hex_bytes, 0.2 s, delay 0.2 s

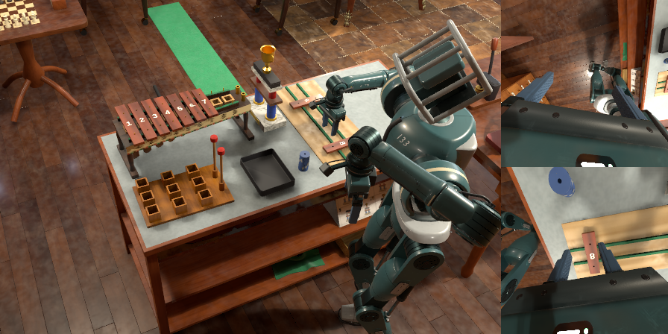R 344 1424 1623, 0 100 0, -48 0 88, 50. L 285 1069 933, 0 100 0, 4 0 100, 110. Base. Camera 1577, 2 71 70, 100 -2 0

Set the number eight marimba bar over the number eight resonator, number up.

8008008008008008008B38008008008008008000007007487DC
